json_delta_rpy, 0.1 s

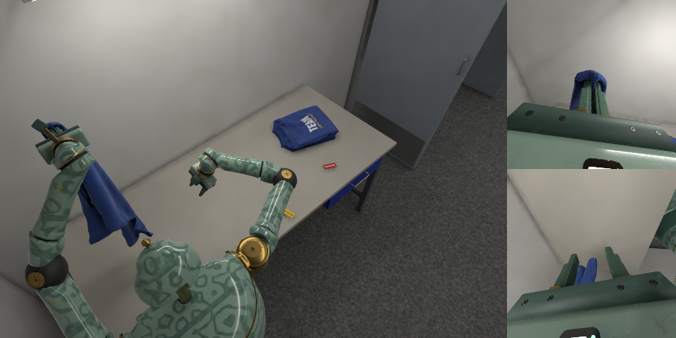R 473 -302 1200, 28 28 -92, -95 -8 -31, 50. L 544 31 1699, 96 -2 -26, -2 -100 0, 4. Base. Camera -331 39 2342, 49 -40 -77, -66 -76 -3

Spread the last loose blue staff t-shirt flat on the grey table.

{"right": {"position": {"x": -0.4, "y": 3.1, "z": -0.4}, "rotation": {"roll": 2.9, "pitch": 0.0, "yaw": -1.7}}, "left": {"grip": 0.00}}
